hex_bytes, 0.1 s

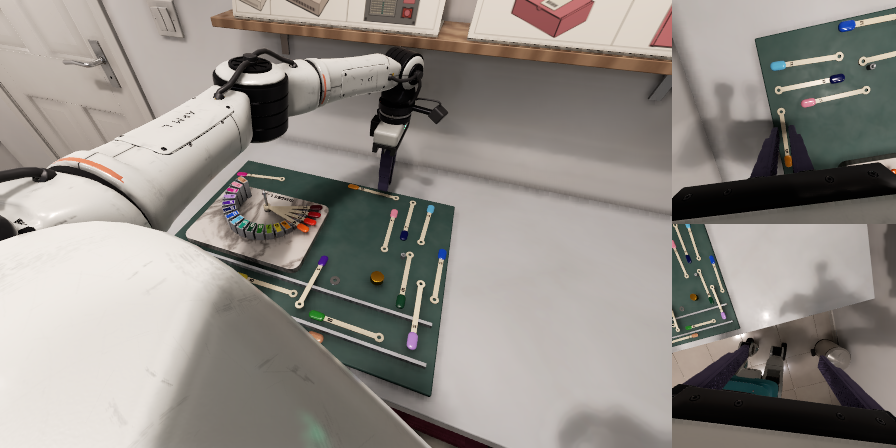R 286 201 1, 0 100 0, 73 0 -69, 128. L 119 451 573, 0 100 1, -38 1 -92, 18. Base. Camera 502, 0 72 69, 100 0 0

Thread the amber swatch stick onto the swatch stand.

80080080080080080000080580180E7FA80280BDC2800800800
